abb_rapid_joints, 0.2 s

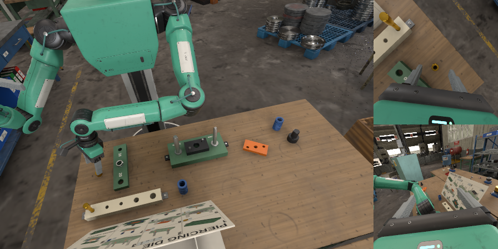R joints 27 38 16 122 -74 81 -24, 500 -274 418, 37 91 -16, 93 -38 2, 110. L joints 64 -1 -83 90 -126 82 35, 508 -195 67, 18 -24 -95, -79 -61 0, 69. Torso joints 699. Base. Camera 963 132 697, -67 9 -74, 21 97 -8
T_ROB_R: MoveAbsJ [26.8,37.7,16.2,122.0,-74.4,80.8,-24.2], vmax, fine, tool0;
T_ROB_R: g_MoveTo 110.0;
T_ROB_L: MoveAbsJ [63.9,-0.7,-82.8,89.5,-126.1,81.9,34.6], vmax, fine, tool0;
T_ROB_L: g_MoveTo 68.9;
Set_torso [698.6];
Set_base [0.0,0.0,0.0];

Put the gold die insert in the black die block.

T_ROB_L: MoveAbsJ [63.4,-1.0,-83.4,88.7,-126.7,80.9,34.3], vmax, fine, tool0;
Set_base [0.0,-0.1,0.0];
